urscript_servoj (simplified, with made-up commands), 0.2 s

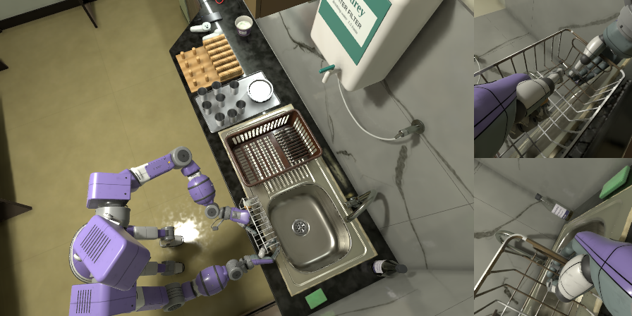R joints 50 8 -24 67 -31 2 145, 686 -35 925, 54 84 7, 84 -54 -9, 0, tips 15 45 121, 20 61 124, 4 52 125, -13 63 120. L joints 84 37 -99 96 143 53 -76, 615 67 885, 71 -8 -70, -65 29 -70, 0, tips 68 -94 79, 22 -39 60, 5 -38 53, -12 -36 50. Torso joints 448. Base. Camera 537 -127 2293, 1 35 -94, 100 -9 -2
right: servoj([0.8659, 0.1390, -0.4198, 1.1731, -0.5455, 0.0403, 2.5247])
right: rq_move(255)
right: set_thumb([0.015, 0.045, 0.121])
right: set_index([0.020, 0.061, 0.124])
right: set_middle([0.004, 0.052, 0.125])
right: set_ring([-0.013, 0.063, 0.120])
left: servoj([1.4690, 0.6473, -1.7356, 1.6797, 2.4994, 0.9266, -1.3194])
left: rq_move(255)
left: set_thumb([0.068, -0.094, 0.079])
left: set_index([0.022, -0.039, 0.060])
left: set_middle([0.005, -0.038, 0.053])
left: set_ring([-0.012, -0.036, 0.050])
set_torso([0.448])
set_base([0.000, 0.000, 0.0000])

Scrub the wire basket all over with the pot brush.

right: servoj([0.8785, 0.1708, -0.4412, 1.1611, -0.5272, 0.0630, 2.5466])
right: set_thumb([0.016, 0.055, 0.117])
right: set_index([0.020, 0.046, 0.118])
right: set_middle([0.005, 0.035, 0.114])
right: set_ring([-0.011, 0.058, 0.118])
left: servoj([1.4218, 0.6549, -1.7072, 1.6528, 2.4184, 0.9075, -1.1940])
left: set_thumb([0.064, -0.096, 0.080])
left: set_index([0.022, -0.043, 0.057])
left: set_middle([0.005, -0.042, 0.053])
left: set_ring([-0.012, -0.038, 0.047])
set_base([0.000, 0.000, 0.0003])
